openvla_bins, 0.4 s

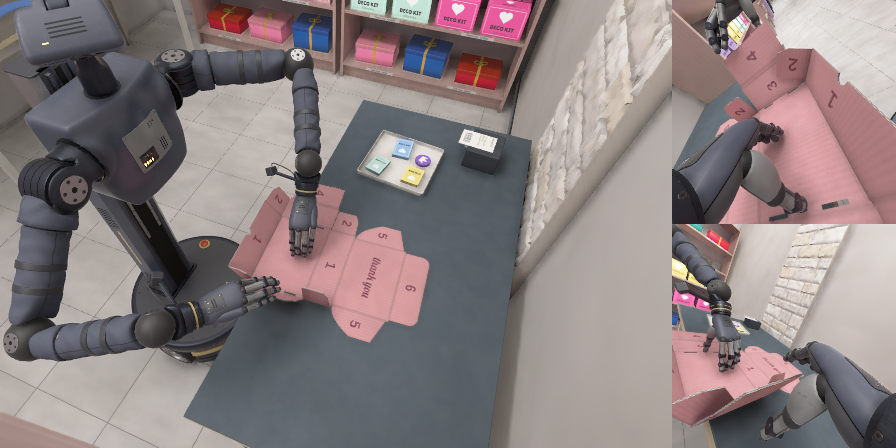R -196 160 942, 40 13 91, 80 -53 -28, 96, tips 15 -12 123, 21 101 126, 4 115 123, -12 113 119, -28 103 103. L -107 36 1181, -2 62 79, 15 -78 61, 96, tips 15 8 123, 21 -106 124, 5 -101 126, -13 -107 122, -28 -104 102. Base. Camera 987, 1 -60 -80

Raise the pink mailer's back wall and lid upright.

136 151 105 170 102 148 255 128 128 128 128 128 128 128 121 130 128 121 130 128 128 128 122 128 114 130 81 73 255 127 132 128 128 128 128 127 123 127 128 128 128 128 128 128 128 128 128
